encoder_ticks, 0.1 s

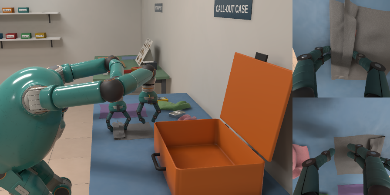R joints 122 57 -77 88 -80 93 59, 563 -126 890, 0 0 -100, -100 0 0, 30, tips 0 -24 145, 12 23 146, -12 23 147. L joints 126 40 -85 107 -82 80 94, 422 -26 821, 0 -1 -100, 100 1 0, 52, tips 0 35 145, 12 -34 146, -12 -34 147. Torso joints 345. Base. Camera 346 -1591 1419, 13 95 -27, 99 -14 -1
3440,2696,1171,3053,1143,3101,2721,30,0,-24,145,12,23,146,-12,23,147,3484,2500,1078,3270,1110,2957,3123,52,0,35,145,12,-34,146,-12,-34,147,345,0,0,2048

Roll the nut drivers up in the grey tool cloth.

3441,2696,1171,3053,1143,3101,2721,30,0,-25,146,12,23,146,-12,23,147,3483,2499,1077,3270,1109,2956,3123,68,0,44,145,12,-43,146,-12,-43,147,345,0,0,2048
